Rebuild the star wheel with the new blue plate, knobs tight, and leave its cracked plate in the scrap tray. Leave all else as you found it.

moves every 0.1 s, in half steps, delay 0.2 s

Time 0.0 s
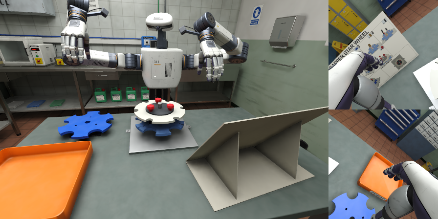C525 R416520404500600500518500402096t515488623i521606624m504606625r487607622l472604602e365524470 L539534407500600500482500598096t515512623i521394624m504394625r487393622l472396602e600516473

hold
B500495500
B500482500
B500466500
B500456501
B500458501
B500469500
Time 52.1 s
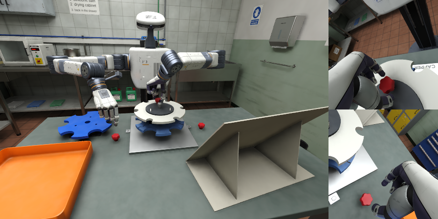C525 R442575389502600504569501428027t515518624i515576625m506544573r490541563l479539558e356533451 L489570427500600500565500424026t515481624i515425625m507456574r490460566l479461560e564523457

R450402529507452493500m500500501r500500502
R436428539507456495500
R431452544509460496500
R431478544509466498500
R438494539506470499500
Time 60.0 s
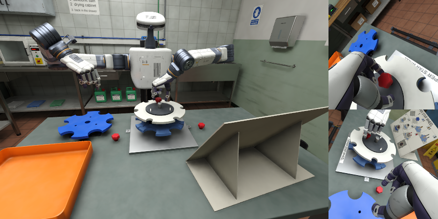C525 R417548405503598517599500483027t515518624i515576625m506543574r490541566l479539559e349531460 L492569425500600500599500483030t515482625i514419626m506456574r490460566l478461559e579518467

L539500497i501510499
L538500523i502510499e531496528
L524500543
L503500558
L481500549i501497501
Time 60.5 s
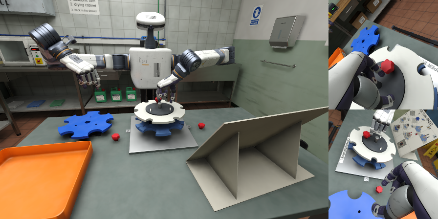C525 R417549404503598517599500483027t515518624i515576625m506543574r490541566l479539559e349531460 L500569422500600500599500484024t515482625i515430624m506457574r490460566l478461559e584519472

L464502528i500494502
L462502499i500493502
L464500473i499492502e468492474
L476500455i498490501
L491500437i496488501
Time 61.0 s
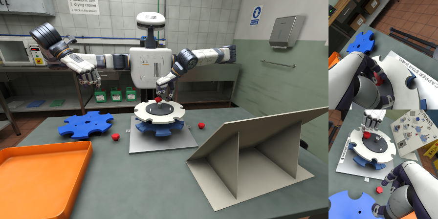C525 R417548405503598517599500483027t515518624i515576625m506543574r490541566l479539559e349531460 L495569430501600501599500483022t515482625i518434625m506456574r490460566l478461559e582518470

L513504441i495499499
L535502466
L542498502i499504500
L535496529i501504500e531496528
L520500546i502506500e531492530
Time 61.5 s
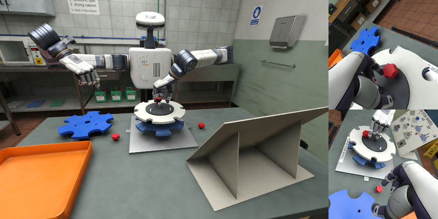C525 R417549404503598517599500483027t515518624i515576625m506543574r490541566l479539559e349531460 L496569420500600500599500483029t515482625i513420626m506456574r490460566l478461559e580519468

L501502561i502505500e524492525
L479500555i501497500
L462500531i501493501
L458502498i500492501
L463502471i499492501
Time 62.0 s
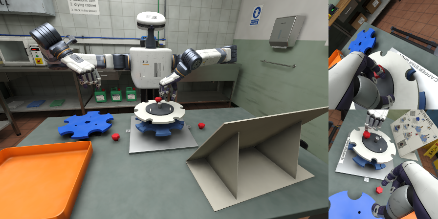C525 R417548405503599517599500483027t515518624i515576625m506543574r490541566l479539559e349531460 L499568430500600500599500484024t515482625i516430625m506456574r490460566l478461559e585518473

L478502453
L497502442i498496500e474502477
L517502452i498503500
L535500474i498506500
L540500503i499507499
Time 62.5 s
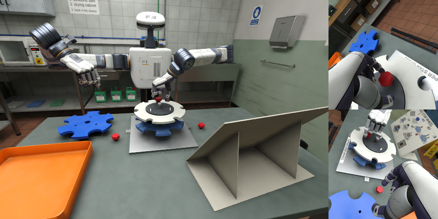C525 R416549404503598517599500483027t515518624i515576625m506543574r490541566l479539559e349531460 L493568422500600500599500483030t515482625i516417626m506456574r490460566l478461559e578518467

L535498529i500508499
L520500546i502509499
L500500563i502505500e522492524
L485500558e511488516
L480502543i500495501
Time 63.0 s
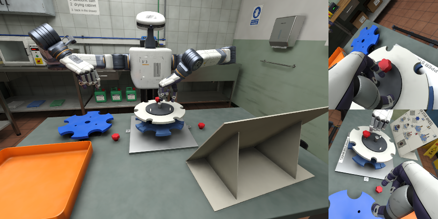C525 R417549404503598517599500483027t515518624i515576625m506543574r490541566l479539559e349531460 L501568425500600500599500485023t515482625i515432624m506457574r490460566l478461559e585519473

L472502519i500496501
L459502502i500497500
L454500485
L461498468
L476500463500526500500e455510459
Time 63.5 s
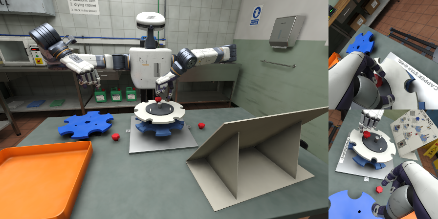C525 R417549404503598517599500483027t515518624i515576625m506543574r490541566l479539559e349531460 L493568432500600500599500483026t515482625i515425625m506456574r490460566l478461559e582517470

L490502476500572500500e441524448
L498502491500584500500e438526450
L498500500500550502500
L500498502500516500500
hold
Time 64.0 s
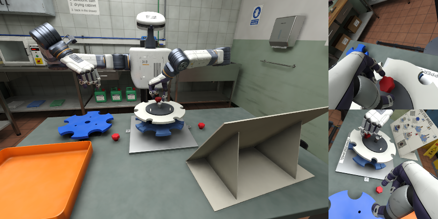C525 R417549404503598517599500483027t515518624i515576625m506543574r490541566l479539559e349531460 L489568426500600500584500445026t515482625i515425625m506456574r490460566l478461559e570521460

hold
L500502500500472500500t500494500i499504501
L500502500500446500500e539484530
L502500500500430500500t500494500i500505500
L502498502500434500500t500495500i500508500
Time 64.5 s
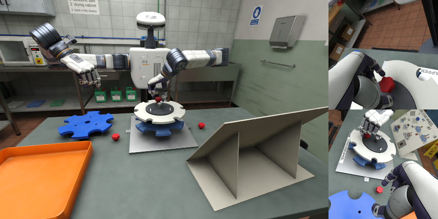C525 R417549404503598517599500483027t515518624i515576625m506543574r490541566l479539559e349531460 L489568426500600500588500453023t515479625i515426626m506456574r490460566l478461559e573520463

L500500502500456502500t500495500i500508500
L500500500500476502500t501496499i501505499e513482517
L500502498500456500500t501489497i502511497m500500498r500499498l501500498
L500500500500424498500t502482495i502516495m500500497r500500497
L500498502500410500500t502481495i502517495m500500497r500500497l501499497e505414548
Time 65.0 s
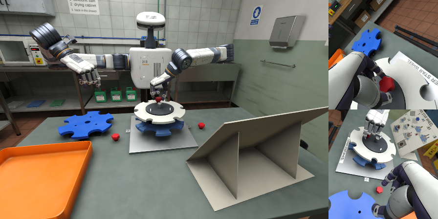C525 R417549404503598517599500483027t515518624i515576625m506543574r490541566l479539559e349531460 L489568426500600500600500493017t515476625i515431626m506456574r490460566l478461559e580514470

L500498502500416502500t501480495i502518495m500500497r500500497
L498498500500422500500t502481495m500500497r500500497l501499498e457386543
L498500500500426500500m500500497r500500497l500500498e423370543
L498498500500430500500
L500498502500432500500m500500497r500499497l500500498e404400537
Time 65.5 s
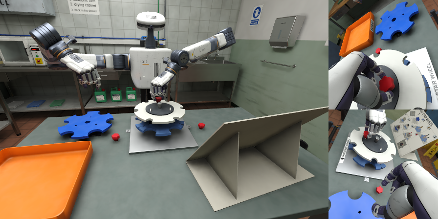C525 R417549404503598517599500483027t515518624i515576625m506543574r490541566l479539559e349531460 L489568426500600500580500560016t515475625i515432626m506456569r490460561l479460555e573488481

L500500502500428500500e432446514
L500500500500418500500m500500497r500499498l500499498e457484490
L500500498500408500500
L500500498500398500500m500499498r500499498e436496472
L496498499498392500500t501481495m500499498l500499499e445522447
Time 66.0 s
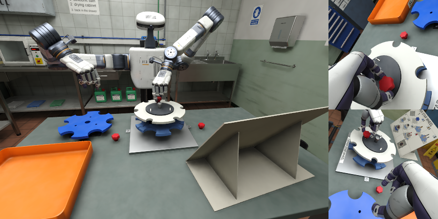C525 R417548404503598517599500483027t515518624i515576625m506543574r490541566l479539559e349531460 L489568427500600500527500596016t515475625i515431626m506456565r490459558l478459552e556474483

L496500499500388500500e457550427
L500502498500384500500r499498499e439542434
L502502500502384500500
L498498500500390500500
L498488500502424500500
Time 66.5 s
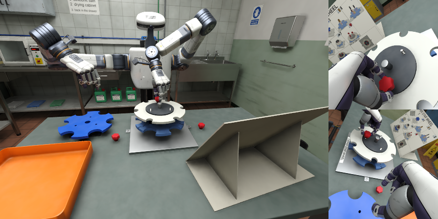C525 R417549404503598517599500483027t515518624i515576625m506543574r490541566l479539559e349531460 L489568426500600500437500578017t514475625i515432626m506455562r490457556l478458551e540481470

L500476500502466500500
L502462500e497482516
L502456502
L500466502
hold
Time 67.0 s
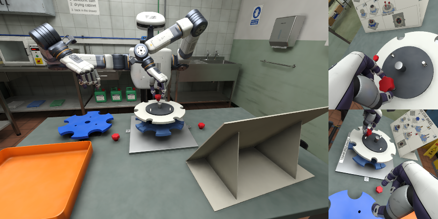C525 R417548404503598517599500483027t515518624i515576625m506543574r490541566l479539559e349531460 L489563426500600500410500544017t514475625i515432626m506455562r490457556l478458551e534479471

hold
hold
hold
L524494490500516500500
L551492477500534500500
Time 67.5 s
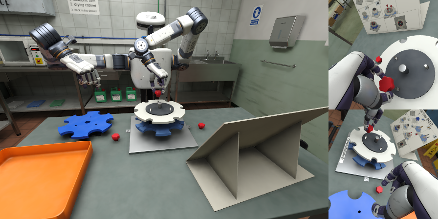C525 R417549404503598517599500483027t515518624i515576625m506543574r490541566l479539559e349531460 L489560426500600500410500544017t514475625i515432626m506455562r490457556l478458551e535479471

L582494464500552500500
L601498458500566500500
L612500454500576500500e650530548
L615500452498580502500e653546561
L617504451498582502500e648564566
